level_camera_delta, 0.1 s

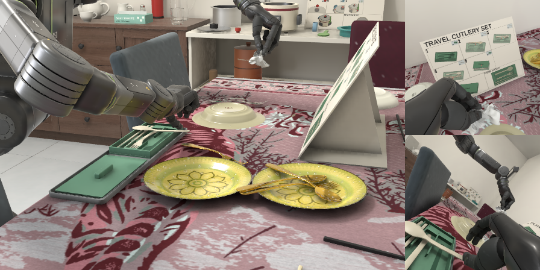R -58 388 1274, 20 81 55, 27 -58 76, 20, tips 15 29 124, 24 64 125, 6 64 126, -10 40 66, -22 39 60. L 166 258 1481, -14 90 -41, -94 0 33, 0, tips 19 -41 125, 25 -52 126, 6 -43 124, -11 -43 56, -22 -42 51. Base. Camera 1197, 0 32 95, 100 1 0

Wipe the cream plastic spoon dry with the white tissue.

R500509500500500500499t500500500i500500500m500500500r500500500l500500500 L500500500t497489497i497509497m500501500r501499500l500500500 B500500500
